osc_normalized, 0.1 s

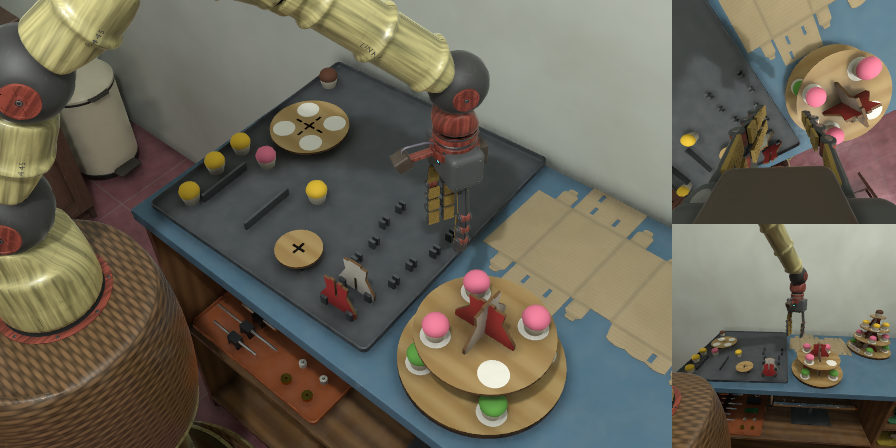R 527 -378 991, 0 -1 -100, -45 -89 1, 57. Base. Camera -144 -846 1899, 45 50 -74, 68 -73 -7

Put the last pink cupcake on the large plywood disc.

[0.008, 0.147, -0.019, -0.007, 0.003, 0.034, 0.13, 0.000, 0.000, 0.000]
